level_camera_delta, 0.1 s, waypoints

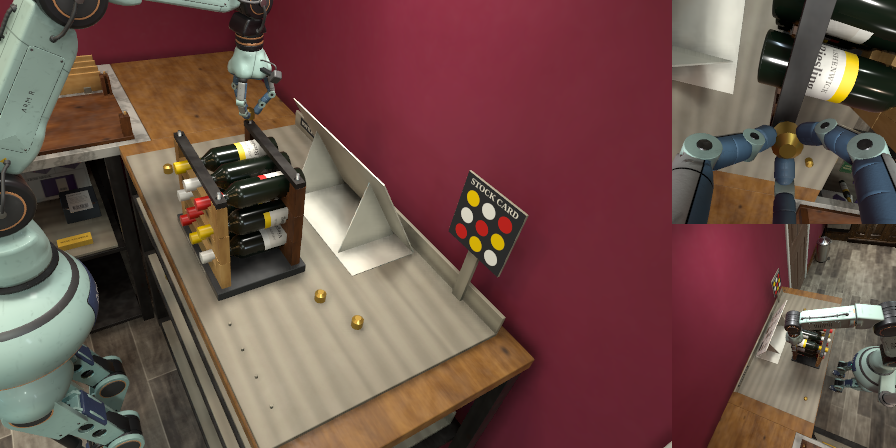R -144 554 1037, 0 100 0, -96 0 -27, 20, tips 0 -15 145, 17 10 145, -15 9 145. Base. Camera 868, 7 65 76, 99 -11 0

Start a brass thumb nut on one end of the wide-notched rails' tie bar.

R503503502500500500485t501522487i467483476m532486478 B500500500
